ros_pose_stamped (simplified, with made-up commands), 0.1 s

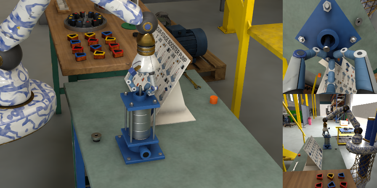R 453 -265 207, 1 0 -100, 0 100 0, 20, tips 0 -17 132, 14 10 132, -13 14 132. Base. Camera -297 -1476 958, 46 75 -47, 86 -51 2
pose: {position: {x: 0.4527, y: -0.2646, z: 0.2070}, orientation: {x: 0.000, y: 1.000, z: 0.002, w: 0.003}}
gripper: {position: 0.0197}
thumb: {thumb_x: 0.0000, thumb_y: -0.0169, thumb_z: 0.1323}
index: {index_x: 0.0140, index_y: 0.0102, index_z: 0.1323}
middle: {middle_x: -0.0134, middle_y: 0.0138, middle_z: 0.1325}
base: {forward: 0.0000, left: 0.0000, turn_left: 0.000}

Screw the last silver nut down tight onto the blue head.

pose: {position: {x: 0.4707, y: -0.2770, z: 0.2059}, orientation: {x: 0.002, y: 1.000, z: 0.001, w: 0.002}}
gripper: {position: 0.0184}
thumb: {thumb_x: 0.0000, thumb_y: -0.0179, thumb_z: 0.1323}
index: {index_x: 0.0147, index_y: 0.0091, index_z: 0.1330}
middle: {middle_x: -0.0144, middle_y: 0.0109, middle_z: 0.1325}
